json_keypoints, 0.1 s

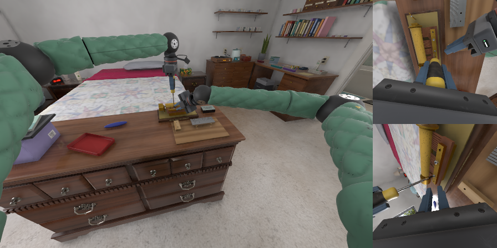R 804 -21 113, 60 56 -58, -42 -40 -82, 14. L 858 0 218, 0 0 -100, -98 19 0, 29. Base. Head -6 35. Camera 144 -9 461, 81 -8 -58, -10 -100 0
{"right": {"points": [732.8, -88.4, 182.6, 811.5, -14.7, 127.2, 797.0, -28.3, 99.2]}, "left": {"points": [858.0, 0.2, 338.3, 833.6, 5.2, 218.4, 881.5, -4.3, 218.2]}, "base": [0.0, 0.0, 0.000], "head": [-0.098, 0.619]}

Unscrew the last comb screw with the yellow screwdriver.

{"right": {"points": [732.7, -88.6, 182.8, 811.4, -14.8, 127.4, 796.9, -28.4, 99.4]}, "left": {"points": [855.1, 0.9, 338.2, 847.7, 7.3, 218.2, 863.4, -5.1, 218.2]}}
